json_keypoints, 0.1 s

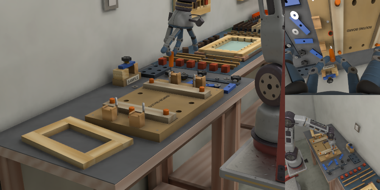R 739 -120 129, 12 16 -98, 8 98 17, 126, tips 19 -99 131, 18 103 128, -18 15 150, -18 -14 150. Base. Camera -60 1215 531, 55 -77 -34, -82 -57 -5
{"arm": {"points": [724.6, -139.7, 246.6, 732.9, -191.9, 116.4, 744.9, -48.5, 141.6], "thumb": [18.7, -98.7, 130.9], "index": [18.4, 103.3, 128.3], "middle": [-18.4, 14.5, 150.0], "ring": [-18.4, -14.2, 150.5]}, "base": [0.0, 0.0, 0.000]}

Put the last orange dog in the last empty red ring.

{"arm": {"points": [686.4, -126.4, 224.8, 696.1, -178.4, 94.6, 703.9, -34.7, 119.8], "thumb": [18.7, -98.8, 130.8], "index": [18.4, 103.5, 128.0], "middle": [-18.4, 1.1, 145.7], "ring": [-18.4, 0.7, 145.3]}, "base": [0.1, 0.0, 0.000]}
